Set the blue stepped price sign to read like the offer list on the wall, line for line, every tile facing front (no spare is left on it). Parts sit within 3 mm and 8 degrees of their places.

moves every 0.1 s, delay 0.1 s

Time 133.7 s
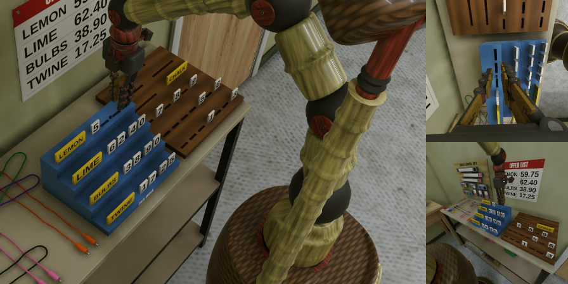C549 R484780514500600499582500443018e551650459

R537514543
R537516543
R537516543
R537517543
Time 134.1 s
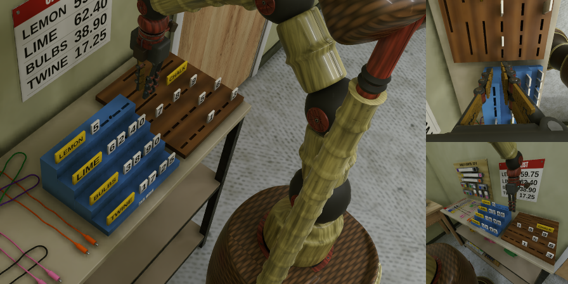C549 R499787532500600499582500443018e554653469

R538517542
R538518541
R537518541
R536519542
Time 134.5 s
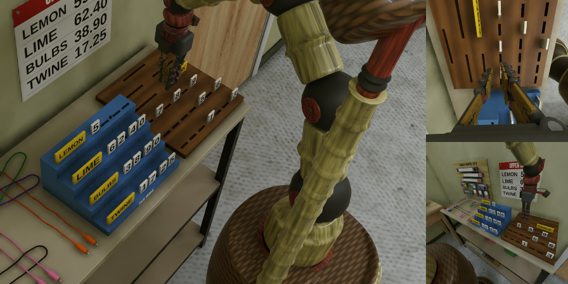C549 R514794550500600499582500443018e558659480

R535517540
R532516537
R527512530
R519509521
